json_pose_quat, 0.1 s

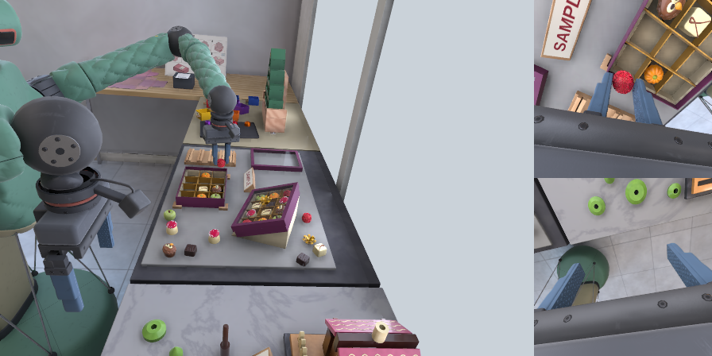R 545 -564 1052, 0 0 -100, 0 -100 0, 110. L 698 75 904, 0 0 -100, -96 -29 0, 28. Base. Camera 745 -923 1428, 10 86 -50, 99 -6 9
{"right": {"position": [0.545, -0.564, 1.052], "rotation": [0.000, -1.000, 0.000, 0.001], "gripper": 0.110}, "left": {"position": [0.698, 0.075, 0.904], "rotation": [0.000, -0.805, 0.594, 0.000], "gripper": 0.028}, "base": [0.000, 0.000, 0.000]}

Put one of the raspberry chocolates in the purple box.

{"right": {"position": [0.545, -0.564, 1.051]}, "left": {"position": [0.691, 0.061, 0.897], "rotation": [0.001, -0.859, 0.512, 0.001]}}
